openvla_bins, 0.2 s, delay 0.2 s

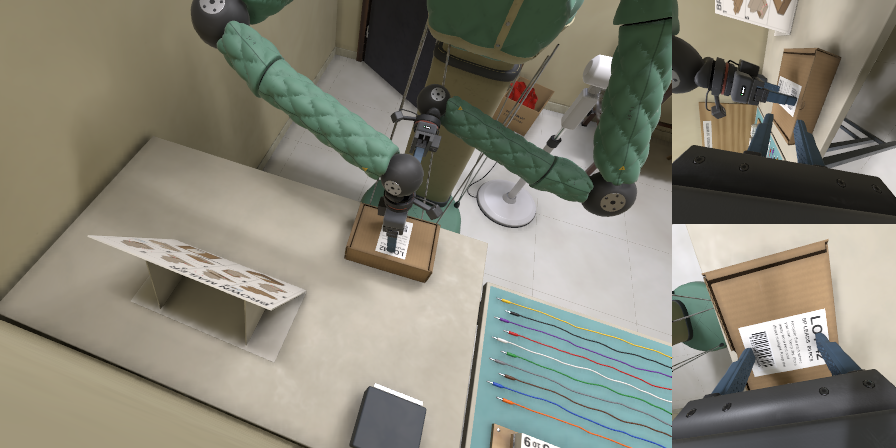R 151 22 899, 7 59 80, -30 78 -55, 85. L 200 -132 923, -30 95 -12, 8 15 98, 30. Base. Camera 1641, 5 -53 -84

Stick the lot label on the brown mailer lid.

119 112 118 128 128 128 197 128 129 128 128 128 128 70 128 128 128
